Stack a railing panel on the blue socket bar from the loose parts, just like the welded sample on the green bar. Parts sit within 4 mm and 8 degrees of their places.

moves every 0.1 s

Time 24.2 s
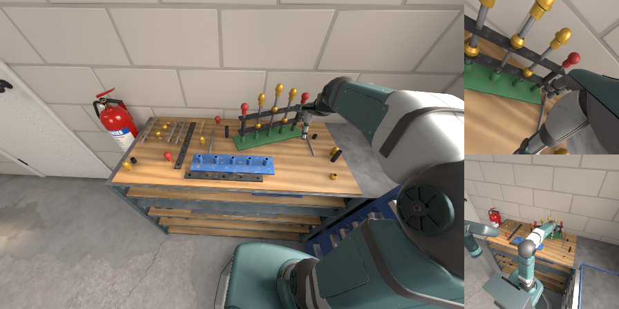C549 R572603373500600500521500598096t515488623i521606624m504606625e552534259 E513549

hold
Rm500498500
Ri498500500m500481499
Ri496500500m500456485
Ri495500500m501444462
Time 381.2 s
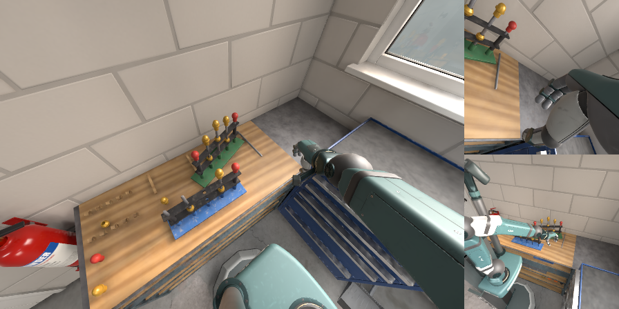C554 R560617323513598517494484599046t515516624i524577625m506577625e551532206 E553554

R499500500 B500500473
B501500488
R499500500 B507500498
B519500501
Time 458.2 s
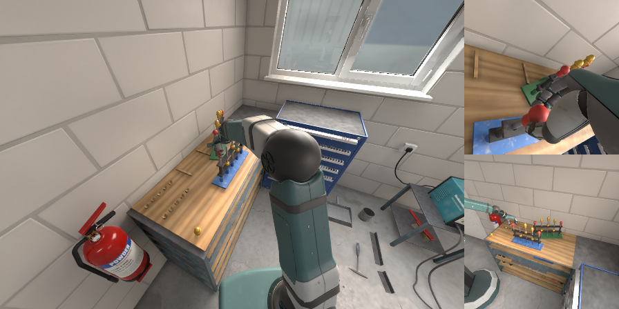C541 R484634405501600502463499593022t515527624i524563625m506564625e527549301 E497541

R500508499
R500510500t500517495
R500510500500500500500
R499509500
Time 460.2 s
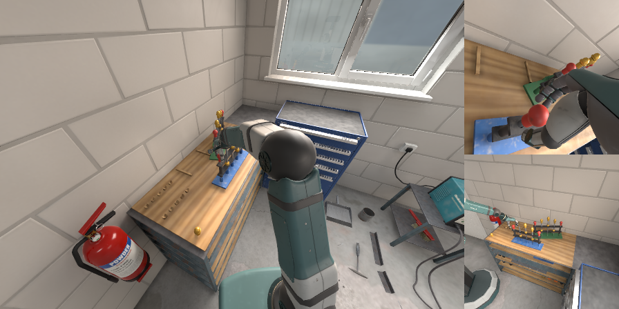C541 R484640405501600503462497592049t515515624i524579625m506578625e526550303 E497541

R493488496
R491483495500498500500
R490482496500498500500
R492487497
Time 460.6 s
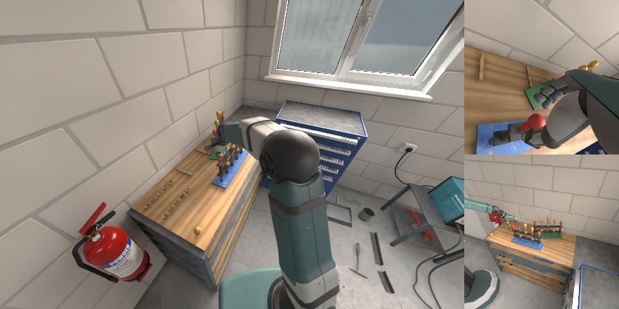C541 R480634403501600504459497591048t515515624i524579625m506578625e526549301 E497541

R496494499
hold
R500500500
hold
R500496500t500503500i500499500m501498499
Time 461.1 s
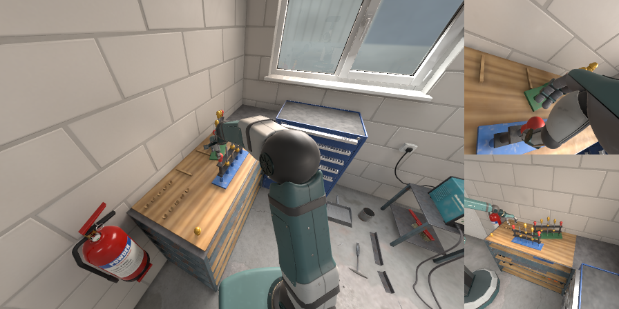C541 R480633403501600503459497591048t515515624i524579625m506578625e526549300 E497541

R500489500t500507500i500497500m500496499
R499489495500499500500t500502500i500499500m500499500
R496495486500498500500t500499500
R492505474500496500500
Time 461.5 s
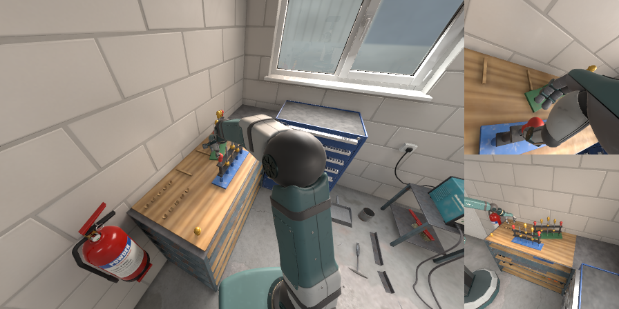C541 R479630399501600503458497591044t515518624i524577625m506577625e527547298 E497541

R487513464500495500500
R485518457499494500500
R485521454499494500500
R486524453499493500500
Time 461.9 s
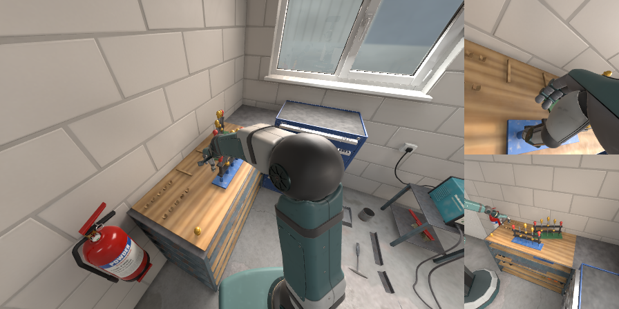C541 R473638381501600503450497586045t515517624i524577625m506577625e527543289 E497541

R486525453499493500500
R486525454499493500500
R486525454499493501500
R487526453499493501500
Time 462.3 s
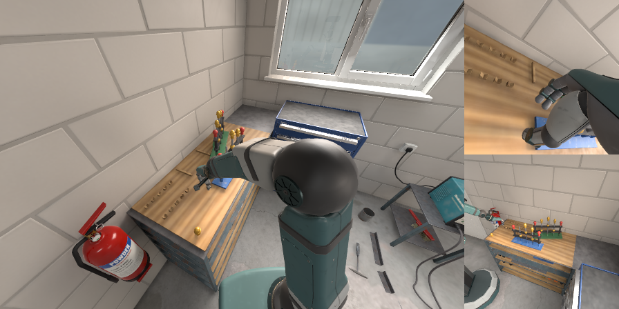C541 R469648364500600503442498582045t515517624i524577625m506577625e527541283 E497541

R488526454499493501500
R488527454499492500500
R488528454499492500500
R488528454498492500500
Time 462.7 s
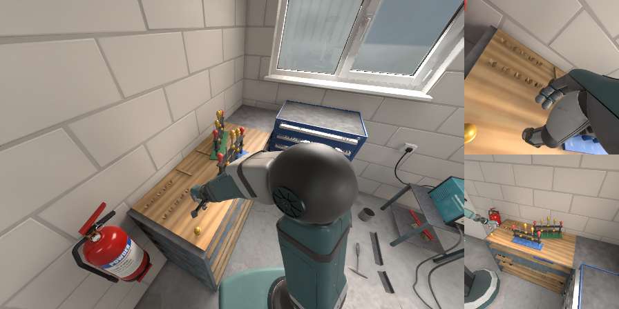C541 R464660343499600502432498574045t515517624i524577625m506577625e525541280 E497541

R488527455498491500500
R490525462499492500500
R492522470499494500500
R494519480499496500500
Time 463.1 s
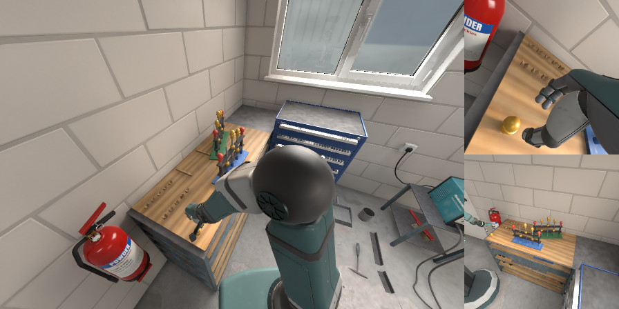C541 R461670329500600501425499566046t515517624i524577625m506577625e520542281 E497541

R497517490
R498513497
R499506499
hold
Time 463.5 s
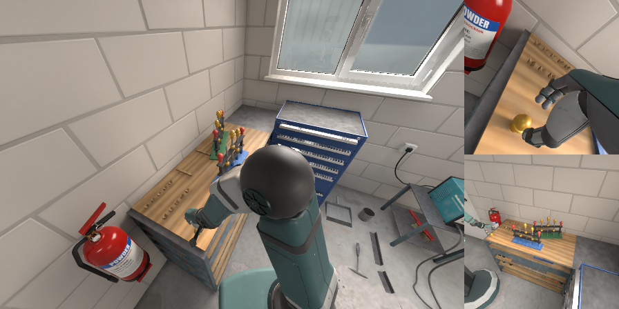C541 R460675327500600500425500566046t515517624i524577625m506577625e516544284 E497541

R500500500
hold
R499505500
R499514500
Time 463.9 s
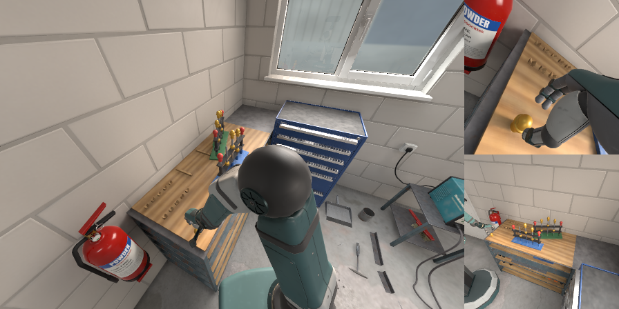C541 R460676327500600500425499566046t515517624i524577625m506577625e515545284 E497541

R500524500
R500532501
R500531500t500505500i500495500m500495500
R500523500
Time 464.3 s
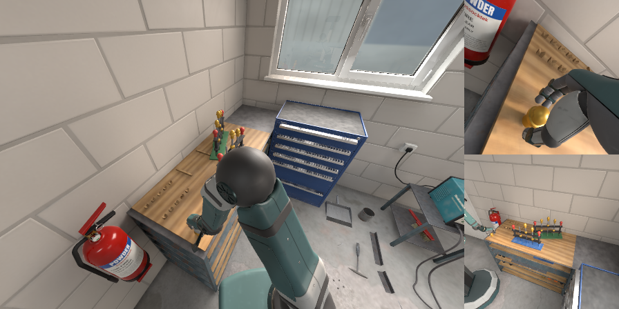C541 R460687327500600500425500566044t515517624i524577625m506576625e506552292 E497541

R500513500500500500500m500495500
R500505500t500504500i500496500m500495500
R500501500t500503500i500496500m500495500
Rt500503500i500496500m500495500
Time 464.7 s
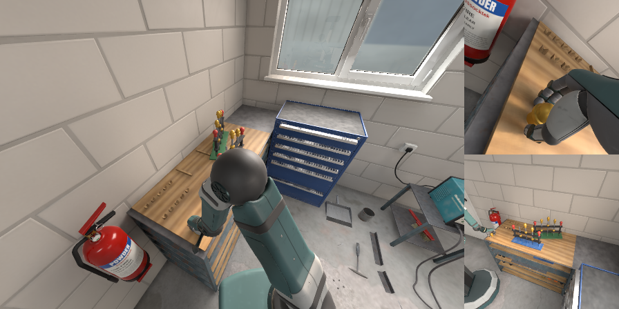C541 R460691327500600500425500566032t515523624i524571625m506569625e504554294 E497541

Rt500504500i500496500m500495500
Rt500504500i500496500m500495500
Rt500504500i500496500m500495500
Rt500504500i500496500m500495500
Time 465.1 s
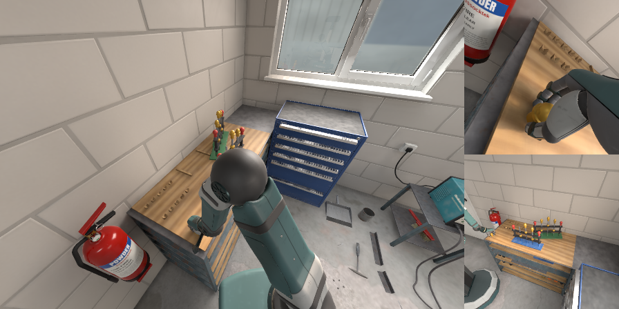C541 R460691327500600500425500566023t515526624i524566625m506563625e504554294 E497541

Rt500499500i500496500m500495500
R500500500i500496500m500495500
Ri500495500m500495500
Ri500495500m501500500
